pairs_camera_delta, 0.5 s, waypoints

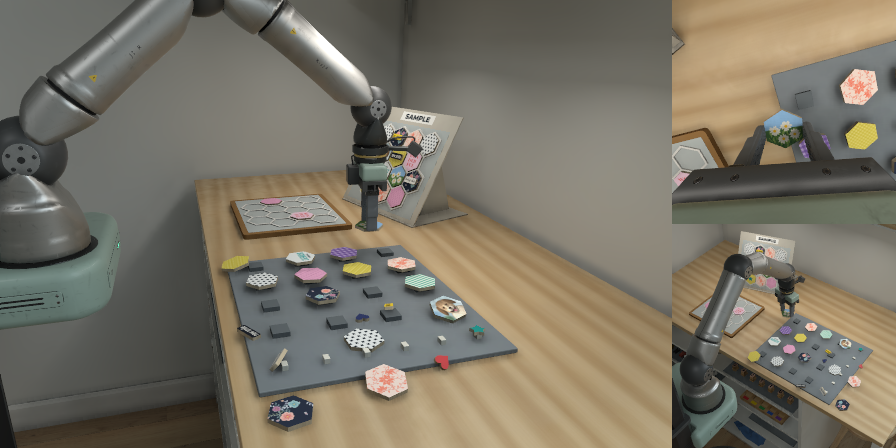R 67 -8 1091, 0 95 32, 11 32 -94, 49. Camera 1230, 0 -95 -32

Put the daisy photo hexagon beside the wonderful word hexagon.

position x=-134 y=-48 z=+129 rotation rx=+0.2 ry=-5.5 rz=-1.6 grip=-6
